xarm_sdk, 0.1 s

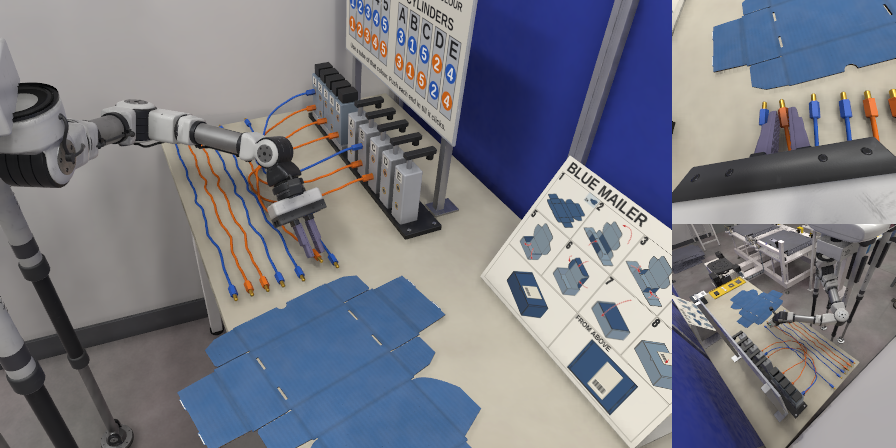R 706 -100 38, 16 -68 -71, -97 -23 0, 14. Base. Camera 447 -968 847, 26 73 -63, 94 -33 0
arm.set_servo_cartesian([706.1, -100.0, 38.4, -179.9, -44.6, -76.6])
arm.set_gripper_position(111)
base.move(0.0, 0.0, 0.0)

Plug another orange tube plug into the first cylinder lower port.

arm.set_servo_cartesian([706.7, -99.5, 87.4, -179.9, -44.6, -72.1])
arm.set_gripper_position(3)
base.move(-0.1, 0.0, 0.0)
